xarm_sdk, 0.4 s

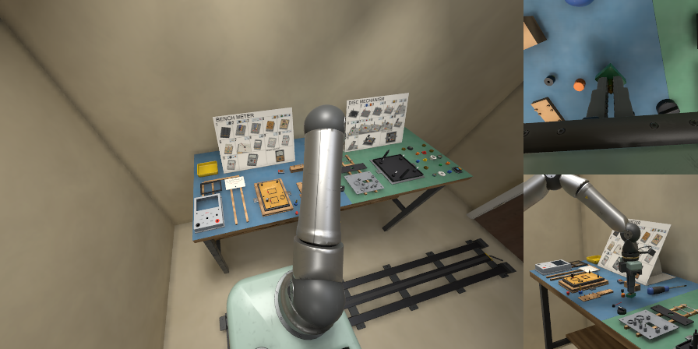R 531 -330 49, 0 0 -100, -26 -96 0, 7. Base. Head -14 48. Camera 9 131 728, 64 -16 -75, -24 -97 0
arm.set_servo_cartesian([530.7, -330.5, 48.9, -179.9, 0.0, -15.4])
arm.set_gripper_position(51)
base.move(0.0, 0.0, 0.0)
head.move(-14.0, 48.4)

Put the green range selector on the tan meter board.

arm.set_servo_cartesian([509.3, -265.0, 92.5, -180.0, 0.2, -40.3])
arm.set_gripper_position(0)
base.move(0.0, -0.1, 0.0)
